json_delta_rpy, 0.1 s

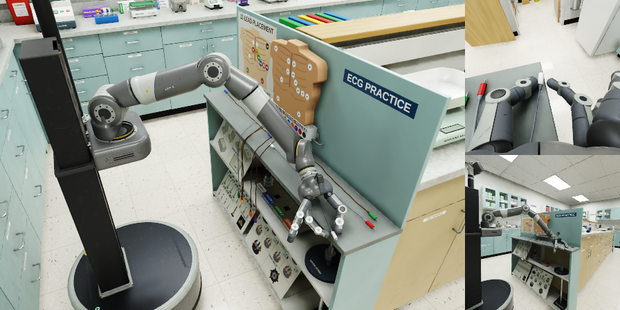R 579 -594 785, -11 -86 -49, -96 22 -17, 17, tips 0 -21 176, 30 125 157, 0 19 178, -30 124 158. Base. Camera 4 -1159 1580, 33 76 -56, 91 -42 -2

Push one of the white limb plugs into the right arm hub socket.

{"arm": {"position": {"x": -1.3, "y": 0.7, "z": -1.5}, "rotation": {"roll": -0.7, "pitch": -4.1, "yaw": 0.1}}}
